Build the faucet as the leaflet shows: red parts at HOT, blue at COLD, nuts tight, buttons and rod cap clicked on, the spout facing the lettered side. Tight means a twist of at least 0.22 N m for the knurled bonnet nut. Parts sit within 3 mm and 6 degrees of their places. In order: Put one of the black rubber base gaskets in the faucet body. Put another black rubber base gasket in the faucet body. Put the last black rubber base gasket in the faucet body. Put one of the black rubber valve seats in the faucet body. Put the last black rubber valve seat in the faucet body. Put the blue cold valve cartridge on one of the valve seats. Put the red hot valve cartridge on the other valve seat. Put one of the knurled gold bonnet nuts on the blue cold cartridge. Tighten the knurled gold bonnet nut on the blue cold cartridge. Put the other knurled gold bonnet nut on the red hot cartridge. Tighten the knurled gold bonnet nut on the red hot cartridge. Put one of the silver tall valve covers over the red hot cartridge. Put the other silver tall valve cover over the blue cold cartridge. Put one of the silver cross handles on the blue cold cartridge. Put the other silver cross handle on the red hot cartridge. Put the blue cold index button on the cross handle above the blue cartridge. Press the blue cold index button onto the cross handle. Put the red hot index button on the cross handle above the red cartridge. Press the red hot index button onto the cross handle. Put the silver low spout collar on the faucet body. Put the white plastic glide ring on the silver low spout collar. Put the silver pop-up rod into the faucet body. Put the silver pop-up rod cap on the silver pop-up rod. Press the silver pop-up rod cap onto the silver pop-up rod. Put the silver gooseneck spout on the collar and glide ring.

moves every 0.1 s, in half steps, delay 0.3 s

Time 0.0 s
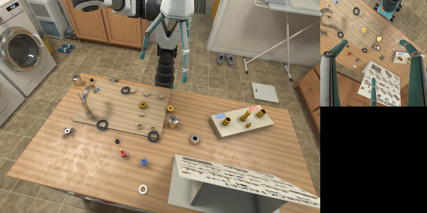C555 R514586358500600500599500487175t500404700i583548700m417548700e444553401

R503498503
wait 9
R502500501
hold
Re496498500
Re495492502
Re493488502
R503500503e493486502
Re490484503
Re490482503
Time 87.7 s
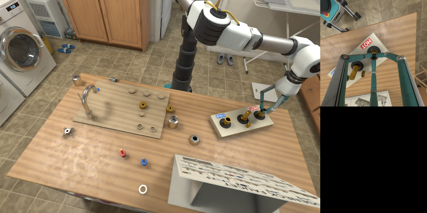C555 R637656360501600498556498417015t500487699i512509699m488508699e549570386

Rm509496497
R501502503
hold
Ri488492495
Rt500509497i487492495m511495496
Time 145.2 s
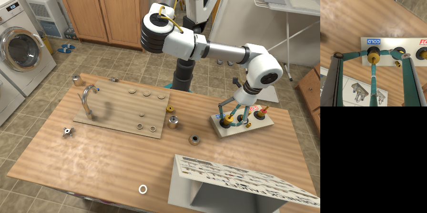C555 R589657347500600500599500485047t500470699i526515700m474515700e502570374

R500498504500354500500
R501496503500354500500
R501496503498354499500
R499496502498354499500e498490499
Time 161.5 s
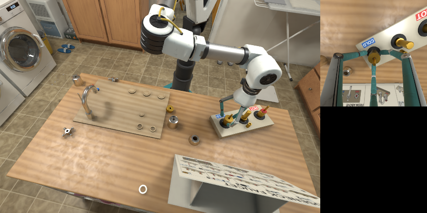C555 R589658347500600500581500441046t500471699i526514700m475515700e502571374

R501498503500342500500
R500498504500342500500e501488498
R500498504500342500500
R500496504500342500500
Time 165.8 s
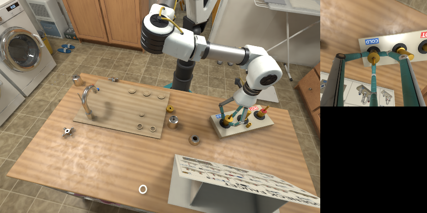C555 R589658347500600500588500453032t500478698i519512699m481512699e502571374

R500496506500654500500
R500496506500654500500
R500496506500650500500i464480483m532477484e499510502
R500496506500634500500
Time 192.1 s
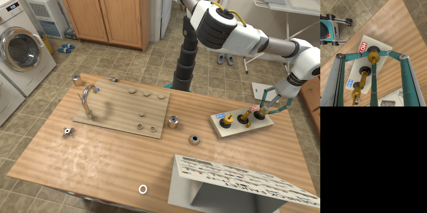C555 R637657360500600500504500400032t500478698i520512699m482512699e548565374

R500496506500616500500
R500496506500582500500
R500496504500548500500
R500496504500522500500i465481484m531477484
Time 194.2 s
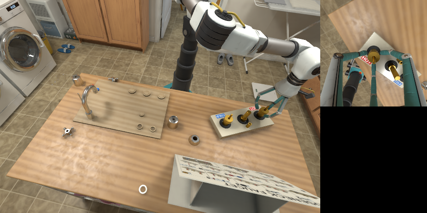C555 R637657360500600500410500457046t500470699i526515699m475515699e548566374

R501496503500382500500
R501498503500364500500e502496501
R501498503500358500500
R499498502500356500500
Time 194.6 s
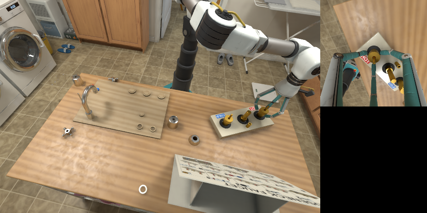C555 R637657360500600500422500437047t500470699i526515699m475515699e548565374

R501496503500356500500e502498501
R499498502500354500500
R499498502500354500500
R501498503500354500500e502496501
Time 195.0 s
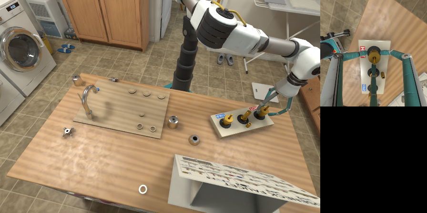C555 R637657360500600500487500401047t500470699i526515699m475515699e548565374

R501498503500356500500
R501496503500356500500
R500498504500356500500e500498500
R499498502500354500500
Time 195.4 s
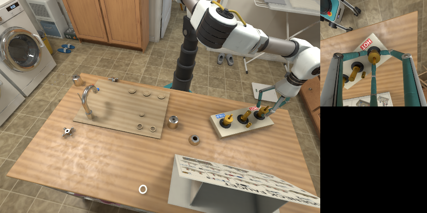C555 R637657360500600500563500422047t500470699i526515699m475515699e548565374

R499498502500354500500
R501496503500354500500e502498501
R500496504500356500500
R500496504500356500500
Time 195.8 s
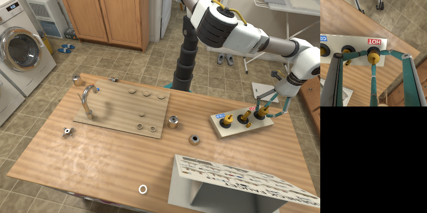C555 R637657360500600500600500491047t500470699i526515699m475515699e548564374

R500498504500356500500e502498501
R499498502500354500500
R499498502500354500500
R501498503500354500500e502498501
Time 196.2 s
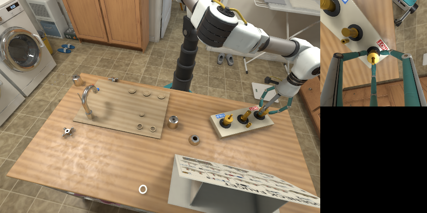C555 R637657360500600500576500565047t500470699i526515699m475515699e548564374

R501498503500358500500
R501496503498376499500
R501496503498402499500
R499498504500438500500
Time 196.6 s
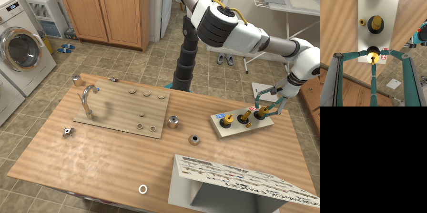C555 R637657360500600501505499600047t500470699i526515699m475515699e549564374

R499498504500468500500
hold
hold
hold
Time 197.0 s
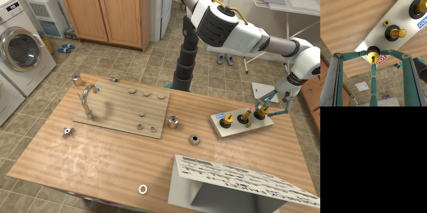C555 R637657360500600500448500585047t500470699i526515699m475515699e549563374

hold
R501498503t500504500i496498500m504497500
hold
Ri496497500m504497500
Rt500499500i496497500m504498500
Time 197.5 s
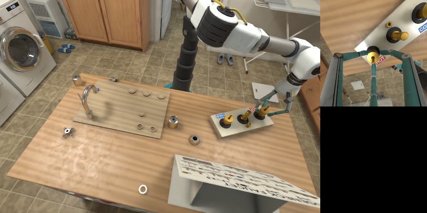C555 R637657360500600500444500583047t500470699i526515699m475515699e548564374

Ri496498500m504498500
Ri496498500m504498500
R501498503500514500500t500505499i494497498m506496498
R501498503500540500500t500516496i481489493m519489493e502496501
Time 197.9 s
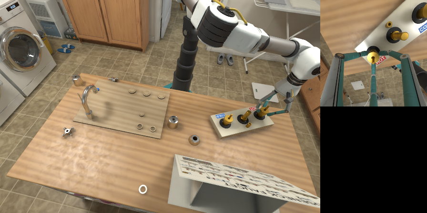C555 R637657360500600500444500583038t500473699i521512699m479512700e548564374

R501498503500574500500t500525492i469483486m531482486
R501498503500608500500t500526491i466481484m534480484
R499498502500630500500t500518495i475487490m524485490e500502500
R499496504500642500500t500516496i476488491m523485491
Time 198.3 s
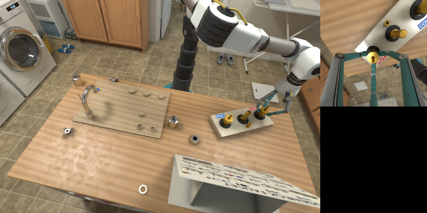C555 R637657360500600500453500588033t500475699i519510699m481511699e549564374

R499496504499646502500
R499496504499646502500t500518495i474487490m525484490e502502501
R497496503499646502500t500521493i472485488m529483487
R497496503500646500500t500524492i469483486m532481485
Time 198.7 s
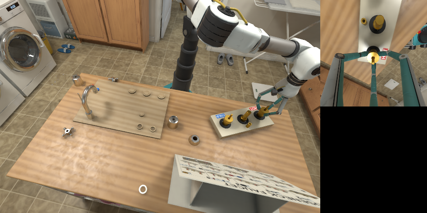C555 R638657360500600500521500598033t500475698i519511699m481511699e549563374

R497496503500648500500t500525492i467482485m534480484e498502499
R497496503500648500500
R496496505499648502500t500524492
R498496506499646502500e504502501
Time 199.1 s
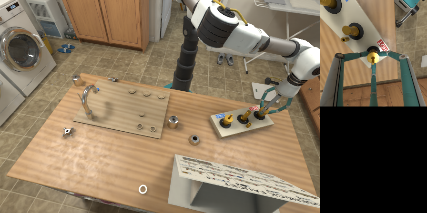C555 R638657360500600500585500552032t500476698i518511699m481511699e549564374

R498496506500646500500
R498496506500646500500e502500501
R498496506500646500500
R498496506502646501500
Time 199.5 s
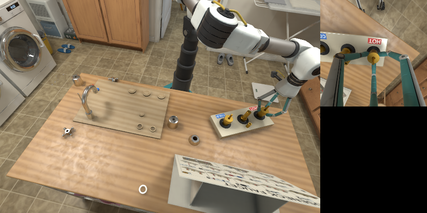C555 R638657360500600500597500474032t500477698i518512699m481512699e548564374

R498496506502646501500e502504501
R497496507500648500500
R497496507500648500500
R499496508500648500500e500504500
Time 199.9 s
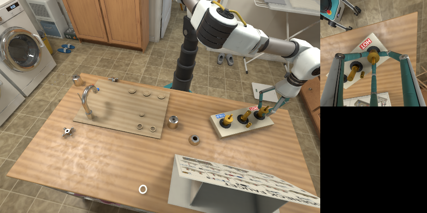C555 R638657360500600500548500412032t500477698i518512699m481512699e548565374

R500496506502646501500e504502501
R500496506502646501500
R500496506500634500500
R500496506500614500500t500523493i466483485
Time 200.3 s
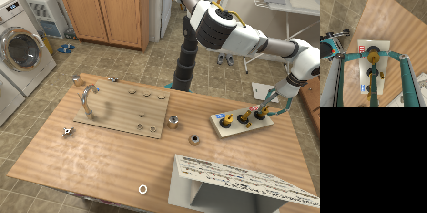C555 R637658360500600500469500405032t500477698i519511699m482512699e548565374

R500496506500582500500e500502500
R500496506500548500500
Ri464483484
hold
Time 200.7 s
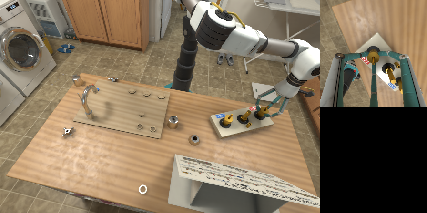C555 R637658360500600500414500449032t500477698i519511699m482512699e548566374

hold
hold
Rt500518495i473487490m525484490
Rt500506498i490496497m509494497
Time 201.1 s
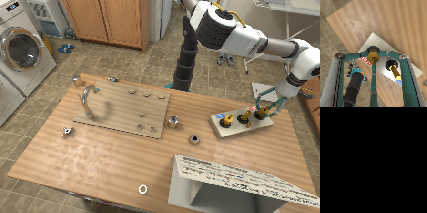C555 R637658360500600500407500463032t500476698i519511699m482512699e548566374

Rt500499500i501500500m499500500
Rt500499500i501501500m499501500
Rt500499500i501501500m498501500
Rt500498500i501501500m498501500
Rt500497500m498501500
Rt500498500m498501500
R501498503500496500500t500501500
R501498503500472500500
R501498503500442500500
R501498503500404500500
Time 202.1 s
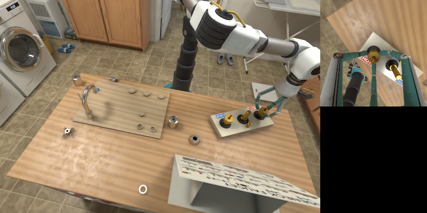C555 R637657360500600500407500462041t500472698i523513699m478514699e548565374

R500498504500374500500e502496501
R500498504500354500500
R500498504500344500500
R501498503500342500500e502496501
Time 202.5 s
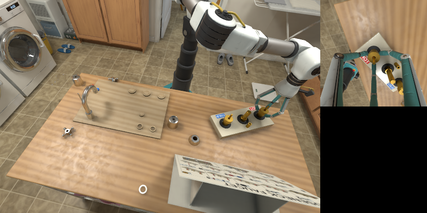C555 R637657360500600500425500434040t500473698i523514699m478514699e548566374

R499498502500342500500i499499499
R499496502500342500500
R499496502500342500500e500498500
R501496503500340500500
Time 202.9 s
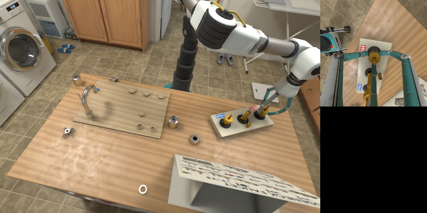C555 R637658360500600500500500400041t500473698i523514699m478514699e548565374

R501498503500340500500e502494501
R501498503500340500500
R501498503500342500500
R500496504500342500500e502498501
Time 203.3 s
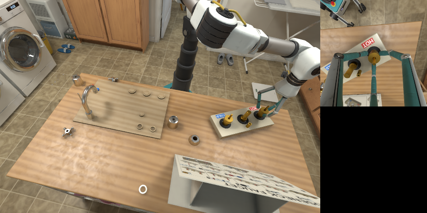C555 R637657360500600500577500436040t500473698i523514699m477514699e548565374

R500498504500342500500
R500498504500342500500
R499498502500342500500e502498501
R499498502500342500500
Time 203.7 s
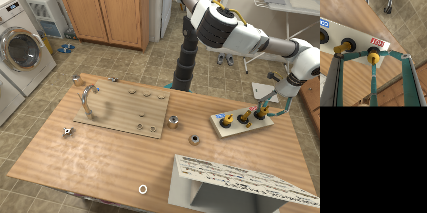C555 R637657360500600500598500519041t500473698i523514699m477514699e548564374

R499496502500342500500
R500496504500340500500i502501501m499500500e500498500
R501498503500340500500
R501498503500340500500e502496501
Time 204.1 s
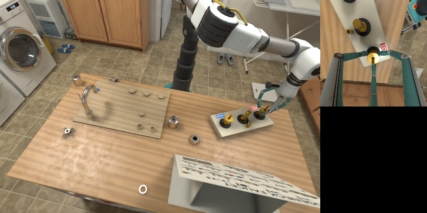C555 R637658360500600500549500587041t500473698i523514699m477514699e549564374

R501498503500346500500
R501496503501368498500
R499498504501396498500e498498499
R499498504500434500500
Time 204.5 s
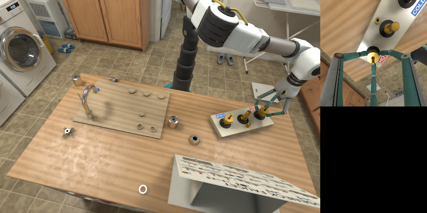C555 R637658360499600500463499593042t500473698i524514699m476514699e549564374

R499498502498466499500
hold
hold
hold
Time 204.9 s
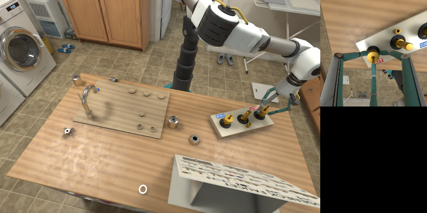C555 R637657360500600501420499560043t500473698i524514699m476514699e549563374

hold
Rt500502501i496497500m504497500
hold
Rt500503501i496497500
Rt500498500i496498500m504498500
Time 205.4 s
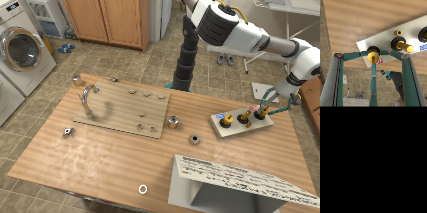C555 R637657360500600500418500557042t500473698i524514699m476514699e549563374

Rt500505499i493496498m506496498
Rt500516495i481489493m519489493
Rt500526491i469482486m531482486
Rt500528490i466481484m534481484
R500496504500514500500t500526491
R500496504500540500500i467480485
R500496504500576500500m533481485
